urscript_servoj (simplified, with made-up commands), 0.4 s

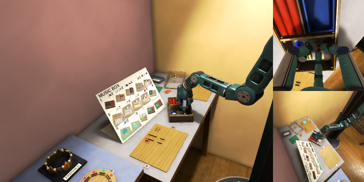R joints 67 10 86 8 -54 167, 262 -394 42, 2 -3 -100, -55 83 -4, 10, tips 0 -13 151, 12 7 151, -12 7 151. Torso joints 799. Base. Camera 727 496 734, -17 -86 -48, -96 25 -10
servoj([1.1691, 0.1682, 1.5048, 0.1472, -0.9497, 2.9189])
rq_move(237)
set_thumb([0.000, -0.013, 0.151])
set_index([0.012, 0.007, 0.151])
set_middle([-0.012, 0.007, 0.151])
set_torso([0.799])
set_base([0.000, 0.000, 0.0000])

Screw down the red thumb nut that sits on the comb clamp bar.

servoj([1.1846, 0.1758, 1.5235, 0.2131, -1.0016, 2.8111])
rq_move(231)
set_thumb([0.000, -0.014, 0.152])
set_index([0.013, 0.007, 0.151])
set_middle([-0.013, 0.007, 0.152])
